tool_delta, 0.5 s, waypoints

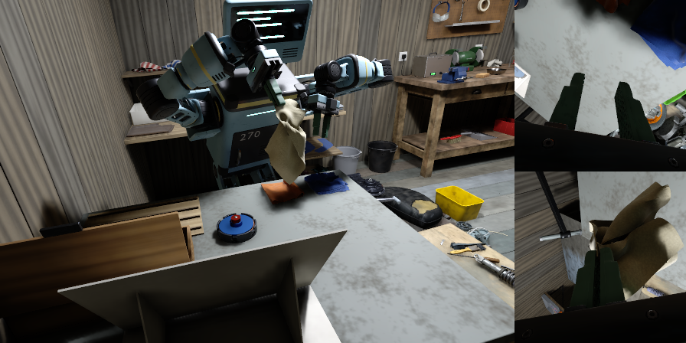R 44 167 775, 36 74 -57, -40 67 63, 3. L 195 331 1003, -18 89 -42, 78 39 49, 33. Base. Camera 558, -3 42 91, 100 7 0

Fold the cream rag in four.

R498490489500500500497 L496488482514491463489 B500500500
